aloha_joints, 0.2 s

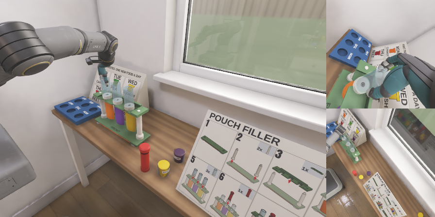R joints 44 59 73 79 -28 56 -52, 562 84 243, 1 -2 -100, 35 93 -2, 53, tips 13 6 105, 17 72 105, 4 72 105. Torso joints 549. Base. Camera 146 -572 532, 70 51 -51, 61 -79 4
[0.766, 1.024, 1.275, 1.374, -0.490, 0.979, -0.913, 0.66, 0.013, 0.006, 0.105, 0.017, 0.072, 0.105, 0.004, 0.072, 0.105, 0.549, 0.000, 0.000, 0.000]

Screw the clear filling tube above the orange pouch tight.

[0.594, 1.198, 1.315, 1.024, -0.496, 1.386, -1.347, 0.66, 0.012, 0.006, 0.105, 0.017, 0.072, 0.105, 0.004, 0.072, 0.105, 0.549, 0.000, 0.000, 0.000]
